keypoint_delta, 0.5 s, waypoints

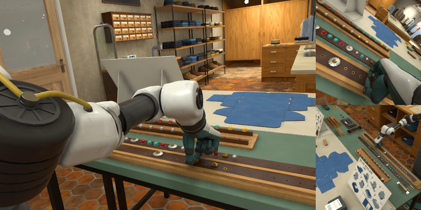R 68 321 565, -8 100 1, 56 4 83, 3, tips 18 33 107, 18 57 108, 7 45 63, -10 42 56, -22 41 51. Base. Camera 343, -3 27 96, 100 10 0

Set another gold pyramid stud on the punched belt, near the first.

R500500499495501494504501506t500495501i499507500m500500501r500500501l500500501 B500500500
